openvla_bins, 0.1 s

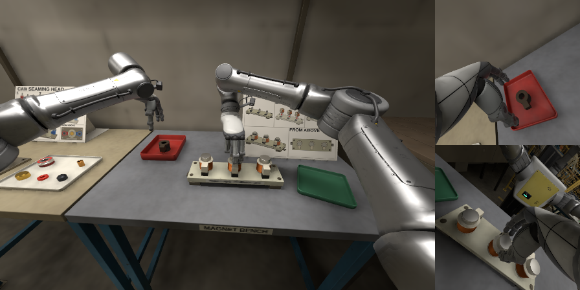R 63 36 538, 0 88 48, 5 48 -87, 46, tips 13 20 134, 26 82 135, 7 82 135, -11 44 71. L -258 -95 645, 0 87 49, 6 49 -87, 89, tips 10 2 134, 26 -104 135, 7 -104 135, -11 -44 71. Camera 390, 0 -87 -48

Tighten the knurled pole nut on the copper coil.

127 129 129 128 128 128 104 128 130 128 128 126 128 128 126 128 128 128 128 128 128 128 128 128 128 220 128 128 128 128 128 128 128 128 128 128 128 128
